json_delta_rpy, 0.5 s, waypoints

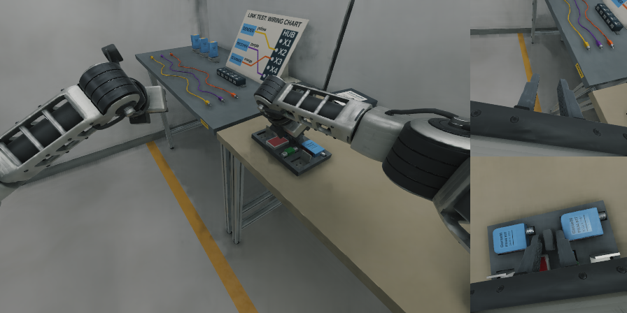R 631 -81 35, 40 -43 -81, -73 -68 0, 24. L 535 305 148, 77 28 -57, 34 -94 0, 30. Base. Head 10 42. Camera 122 14 393, 73 13 -67, 17 -98 0

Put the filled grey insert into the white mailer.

{"right": {"rotation": {"roll": 0.0, "pitch": 0.0, "yaw": -0.5}, "grip": 0.00}}
